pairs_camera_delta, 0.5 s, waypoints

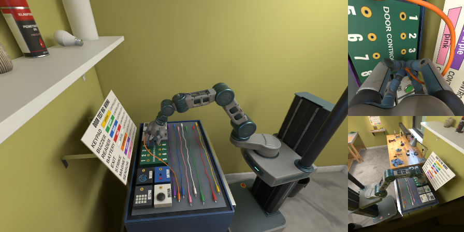R -146 159 939, -43 77 47, -69 -61 38, 4, tips 0 -10 156, 12 0 157, 0 12 158, -11 0 157. Base. Camera 1676, -1 -83 -55

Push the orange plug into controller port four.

position x=-3 y=+3 z=+1 rotation rx=+0.0 ry=+0.2 rz=-0.3 grip=-4 thumb thumb_x=+0 thumb_y=+28 thumb_z=-20 index index_x=-42 index_y=+0 index_z=-35 middle middle_x=+0 middle_y=-43 middle_z=-36 ring ring_x=+40 ring_y=+0 ring_z=-34 | base forward=+0 left=+0 turn_left=+0.0
